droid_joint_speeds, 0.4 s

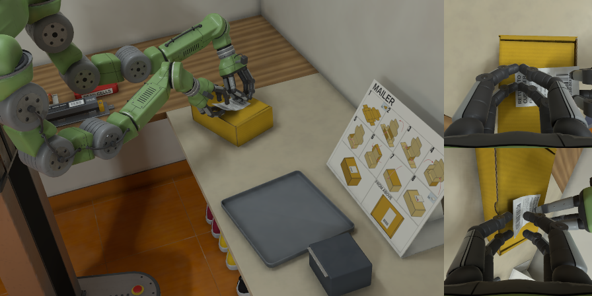R joints -50 12 46 46 13 -74 27, 530 295 118, 51 43 -74, 52 53 67, 17, tips 18 -16 147, 18 17 147, -18 16 147, -18 -17 147. L joints 28 17 51 34 67 -118 53, 616 352 103, 29 -37 -88, -79 -61 -1, 0, tips 19 8 145, 18 -5 146, -18 -5 145, -18 7 145. Torso joints 705. Base. Camera 563 -1337 1134, -2 81 -59, 99 -5 -10

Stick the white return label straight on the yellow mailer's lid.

[0.00, 0.01, -0.01, -0.01, 0.00, 0.01, 0.00, 0.88, 0.000, 0.005, -0.001, 0.000, 0.000, 0.000, 0.000, 0.000, 0.000, 0.000, 0.006, 0.000, 0.00, 0.01, -0.01, 0.00, 0.00, 0.00, 0.00, 1.00, 0.000, 0.000, 0.000, 0.000, 0.000, 0.000, 0.000, -0.004, -0.002, 0.000, 0.000, 0.000, 0.000, 0.000, 0.000, 0.000]
